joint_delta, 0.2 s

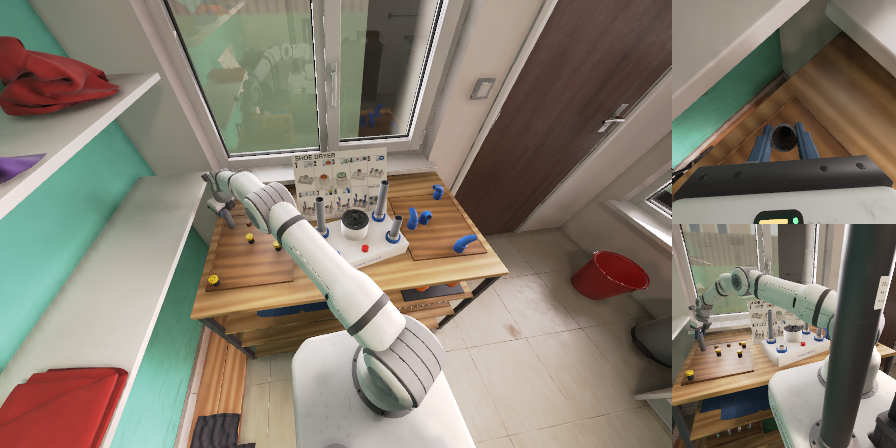R joints -32 71 43 11 42 -23, 751 468 105, 28 32 -91, 75 -66 -1, 31. Torso joints 521. Base. Head -12 49. Camera 0 135 790, 65 -13 -75, -20 -98 0

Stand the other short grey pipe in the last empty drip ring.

R500493502499505501488 B500500500
